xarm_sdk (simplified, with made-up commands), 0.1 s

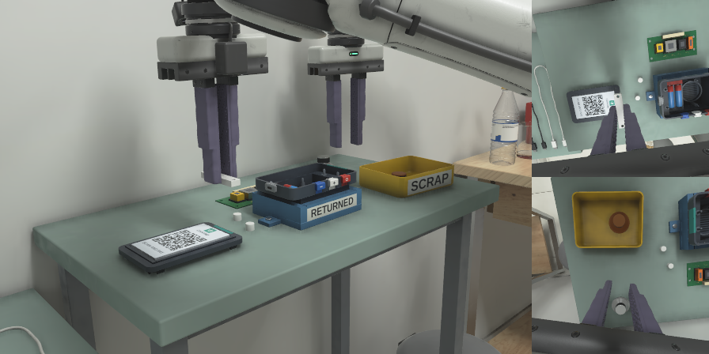R 521 -159 65, -1 0 -100, 52 86 -1, 33. L 517 209 89, 0 0 -100, -28 -96 0, 13. Base. Camera 97 722 257, 55 -80 -26, -83 -56 -3
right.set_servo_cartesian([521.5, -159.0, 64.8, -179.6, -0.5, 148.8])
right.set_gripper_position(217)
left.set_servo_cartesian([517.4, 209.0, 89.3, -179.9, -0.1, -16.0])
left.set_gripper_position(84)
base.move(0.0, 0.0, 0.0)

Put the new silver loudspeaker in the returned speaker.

right.set_servo_cartesian([556.0, -172.5, 64.5, -180.0, -0.2, 157.6])
left.set_servo_cartesian([517.3, 209.2, 89.0, -180.0, 0.0, -15.9])
left.set_gripper_position(0)
